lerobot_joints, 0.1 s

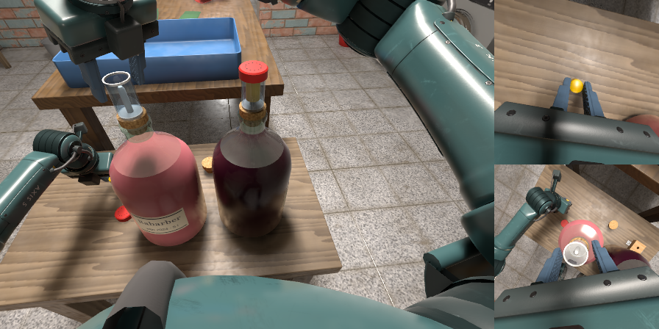R joints 102 11 -75 88 -93 93 45, 476 49 982, 29 20 -94, 55 -83 0, 52. L joints 49 23 -46 66 -138 71 13, 630 196 643, 37 -10 -92, -25 -97 0, 22. Torso joints 238. Base. Camera 104 -25 1165, 64 -21 -74, -32 -95 0
{"right_j1.pos": 102.0, "right_j2.pos": 11.0, "right_j3.pos": -74.8, "right_j4.pos": 88.2, "right_j5.pos": -93.0, "right_j6.pos": 93.1, "right_j7.pos": 44.5, "right_grip.pos": 48, "left_j1.pos": 48.7, "left_j2.pos": 23.2, "left_j3.pos": -46.3, "left_j4.pos": 66.0, "left_j5.pos": -138.4, "left_j6.pos": 70.9, "left_j7.pos": 12.6, "left_grip.pos": 20, "t1.pos": 238.4, "forward.pos": 0.0, "left.pos": 0.0, "turn_left.pos": 0.0}

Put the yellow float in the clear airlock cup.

{"right_j1.pos": 103.3, "right_j2.pos": 10.7, "right_j3.pos": -73.9, "right_j4.pos": 87.3, "right_j5.pos": -91.9, "right_j6.pos": 94.2, "right_j7.pos": 44.1, "right_grip.pos": 48, "left_j1.pos": 49.6, "left_j2.pos": 23.8, "left_j3.pos": -46.1, "left_j4.pos": 67.7, "left_j5.pos": -137.9, "left_j6.pos": 73.0, "left_j7.pos": 13.2, "left_grip.pos": 18, "t1.pos": 238.4, "forward.pos": 0.0, "left.pos": 0.1, "turn_left.pos": 0.0}
